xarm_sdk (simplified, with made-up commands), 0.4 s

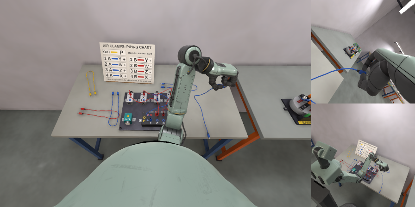R 529 -323 376, -23 -37 -90, 17 -93 34, 0, tips 22 42 128, 26 68 131, 8 54 75, -13 51 67. Base. Head 0 56. Camera 102 0 879, 56 0 -83, 0 -100 0
arm.set_servo_cartesian([529.2, -322.6, 376.2, 159.5, 16.1, 4.5])
arm.set_gripper_position(0)
arm.move_thumb(21.9, 42.0, 128.1)
arm.move_index(25.7, 67.8, 130.7)
arm.move_middle(8.1, 54.2, 75.4)
arm.move_ring(-13.4, 51.3, 67.0)
base.move(0.0, 0.0, 0.0)
head.move(0.1, 56.0)

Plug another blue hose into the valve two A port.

arm.set_servo_cartesian([510.4, -315.1, 488.8, 149.0, 26.6, 11.6])
arm.set_gripper_position(2)
arm.move_thumb(24.2, 52.4, 124.0)
arm.move_index(26.8, 57.8, 125.5)
arm.move_middle(8.2, 53.4, 76.1)
arm.move_ring(-13.4, 50.9, 67.3)
base.move(0.1, 0.0, 0.0)
